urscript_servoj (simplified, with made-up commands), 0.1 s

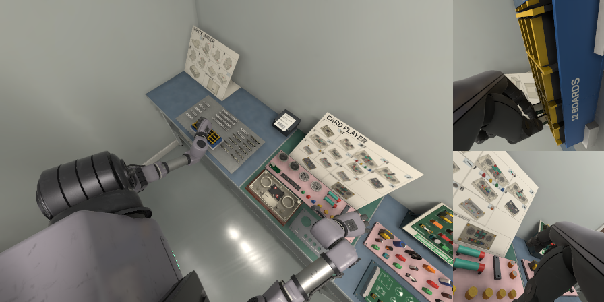R joints 12 -4 90 150 47 -156, 619 -190 138, 34 -19 -92, 88 -27 39, 96, tips 15 -12 123, 26 105 124, 5 106 125, -16 106 122, -40 102 103. L joints -16 25 76 -67 -47 39, 359 595 91, -8 93 -37, -99 -10 -3, 0, tips 22 -37 125, 21 -52 125, 5 -36 73, -11 -33 67, -26 -32 63. Torso joints 578. Base. Camera 193 51 869, 23 36 -90, 84 -55 0
right: servoj([0.2107, -0.0740, 1.5682, 2.6240, 0.8169, -2.7224])
right: rq_move(0)
right: set_thumb([0.015, -0.012, 0.123])
right: set_index([0.026, 0.105, 0.124])
right: set_middle([0.005, 0.106, 0.125])
right: set_ring([-0.016, 0.106, 0.122])
right: set_little([-0.040, 0.102, 0.103])
left: servoj([-0.2716, 0.4319, 1.3193, -1.1666, -0.8209, 0.6765])
left: rq_move(255)
left: set_thumb([0.022, -0.037, 0.125])
left: set_index([0.021, -0.052, 0.125])
left: set_middle([0.005, -0.036, 0.073])
left: set_ring([-0.011, -0.033, 0.067])
left: set_little([-0.026, -0.032, 0.063])
set_torso([0.578])
set_base([0.000, 0.000, 0.0000])

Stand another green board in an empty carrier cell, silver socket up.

left: servoj([-0.2689, 0.4301, 1.3084, -1.1741, -0.8159, 0.6858])
left: set_thumb([0.022, -0.046, 0.122])
left: set_index([0.020, -0.046, 0.122])
left: set_middle([0.005, -0.035, 0.073])
left: set_ring([-0.011, -0.032, 0.067])
left: set_little([-0.025, -0.032, 0.062])
